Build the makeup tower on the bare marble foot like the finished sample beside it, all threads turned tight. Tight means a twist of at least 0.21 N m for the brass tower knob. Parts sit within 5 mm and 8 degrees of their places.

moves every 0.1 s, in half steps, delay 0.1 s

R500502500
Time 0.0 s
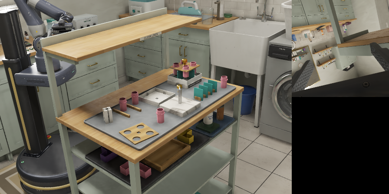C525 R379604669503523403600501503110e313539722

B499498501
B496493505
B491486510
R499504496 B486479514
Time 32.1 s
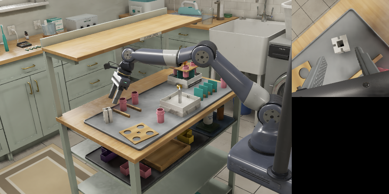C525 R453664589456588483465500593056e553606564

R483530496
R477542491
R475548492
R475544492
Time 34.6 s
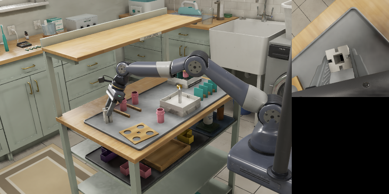C525 R445679587456588483465500594035e545616564

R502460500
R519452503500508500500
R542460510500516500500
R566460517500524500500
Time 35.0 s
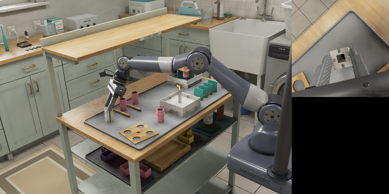C525 R450670589455588486470500595036e551608563

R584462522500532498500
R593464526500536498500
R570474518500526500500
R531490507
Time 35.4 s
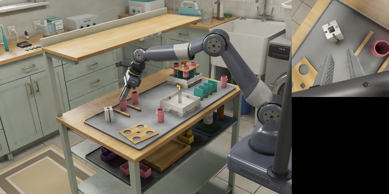C525 R468662594452588496493500600027e567591560

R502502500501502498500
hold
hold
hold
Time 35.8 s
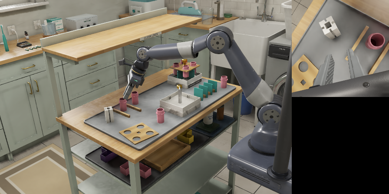C525 R468662594453588497494500600027e567591560

R484502494500494500529
R466504488500486500500
R453508485500480500500
R447508484500476500500
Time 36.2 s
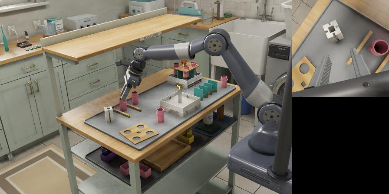C525 R462663592454588493485500599048e562595561

R451508485500478500500
R464506488500484500500
R482502492
hold
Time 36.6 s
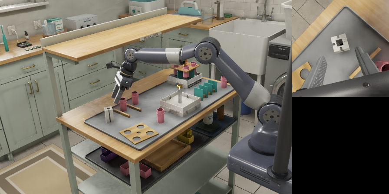C525 R454664590455588487473500596056e555603563

hold
hold
R491516498
R483532496
R476544494
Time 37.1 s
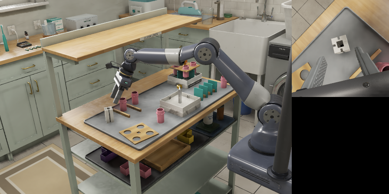C525 R453666590455588487473500596056e553605563

R473546492502502500500
R475544492
R478538493
R482530494
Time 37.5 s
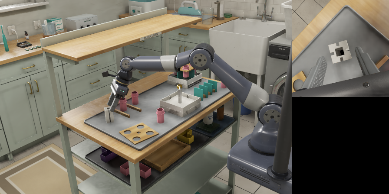C525 R448675589455589488474500597056e549611563

R488524495
R493512498
hold
R498500499
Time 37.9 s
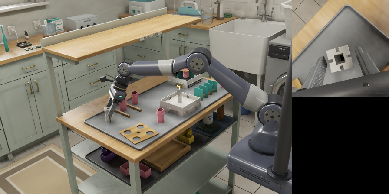C525 R446679588455589488474500597056e547613563

R498500499500500500471
hold
hold
hold
hold
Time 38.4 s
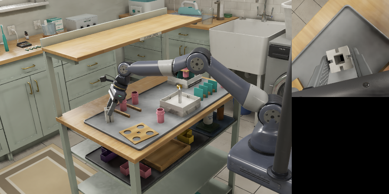C525 R446679588455589488474500597036e547613563

hold
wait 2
R500482498
R504462499500502500500
R519454503500508500500
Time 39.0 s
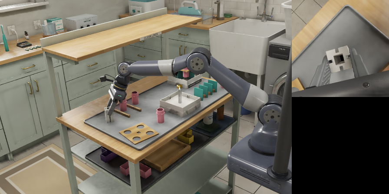C525 R447676588455589488474500597036e548611563

R540458511500514500500
R564458517500522500500
R583460520500528498500
R592462522500530498500
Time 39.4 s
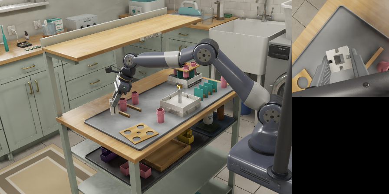C525 R458667591453588494487500599036e560596560

R593462524500532498500
R595460526502534500500
R597462525502534500500
R597462523500532498500
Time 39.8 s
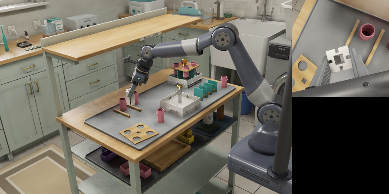C525 R479658598453588506512500599036e578583556

R597462523500532498500
R597462523500534498500
R597462523500534498500
R597470525500532498500
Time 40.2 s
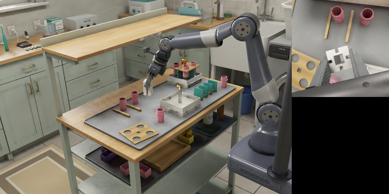C525 R500649603456588517536500593036e595575551

R601476526501534498500
R601486524501534498500
R596494521500534500500
R581500519500528500500
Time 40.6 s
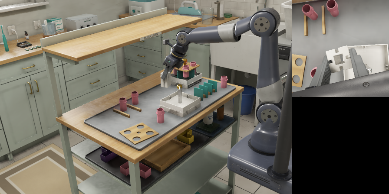C525 R523645610462588528559500581036e610571544

R562502516500520498500
R535514508500514498500
R515522502
R502516500
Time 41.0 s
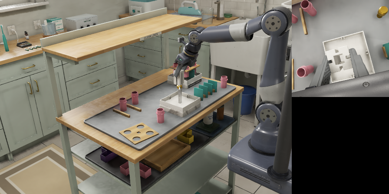C525 R534646613466588532569500572036e615571541

hold
R497504497
hold
hold
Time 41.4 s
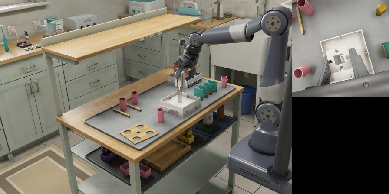C525 R535647613466588532569500572036e614571541

R497504497500502500500
R497508497
R497510497
R498512499
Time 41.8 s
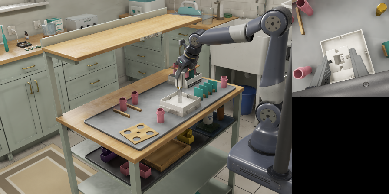C525 R535648613467588533570500572036e614571542

R500512498
R499512496
R497512497
R497512497
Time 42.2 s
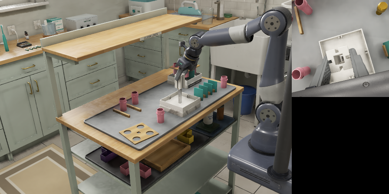C525 R535650613466588533570500572036e614571542

R497512497
R497512497
R497512497
R499512496
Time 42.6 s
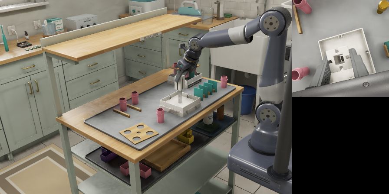C525 R535652613466588533570500572036e613571543

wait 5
R497502497
hold
hold
R497522497500502498500
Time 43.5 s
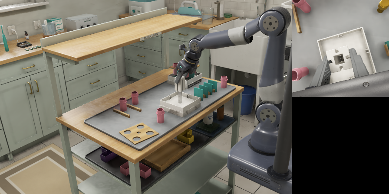C525 R535653613466588533570500572036e613571543

R497542497
R497554497
R497556497
R497554497
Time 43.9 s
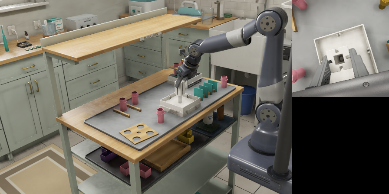C525 R535662613467589533570500571036e609571546

R497546497
R497536497
R497522497
R497512497
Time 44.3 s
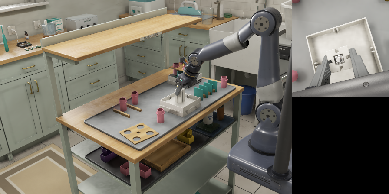C525 R535671613467589533570500571036e606572548

hold
hold
R497504497500500498512
hold
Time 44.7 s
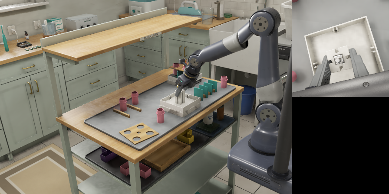C525 R535671613467589533570500571038e606572548

hold
R497502497500500500500
hold
hold
R506486490
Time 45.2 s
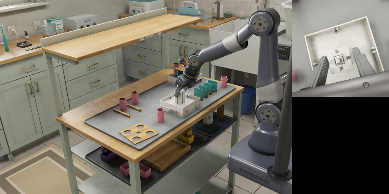C525 R535671613467589533570500571048e605572548

R513468484
R520454483
R528452489500500498474
R544464512498500499500
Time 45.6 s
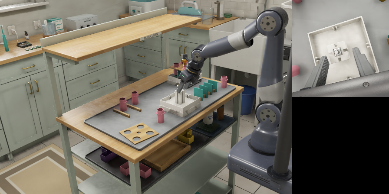C525 R540662611468589533570499571047e613571542

R558480535497500497500
R570502551497500495500
R576518555497498495500
R573526554497498497500
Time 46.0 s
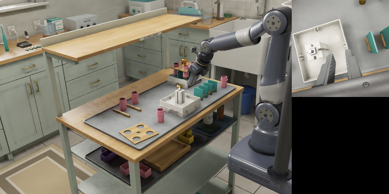C525 R555661621469590530569500572022e616570542

R566526550497500497500
R548520537
R531512523
R513508511500500498500
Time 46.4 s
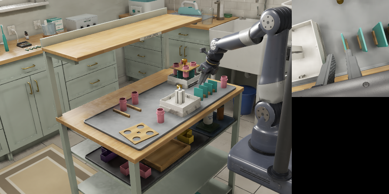C525 R566665630470591528569500572022e616571545

R502504501
hold
hold
R492516502
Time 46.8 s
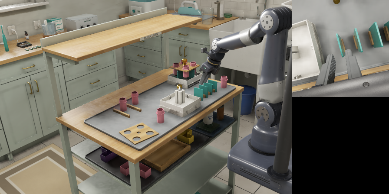C525 R567665631470591528569500572022e615571546

R487532507
R484544510500502498500
R484546510
R484544510
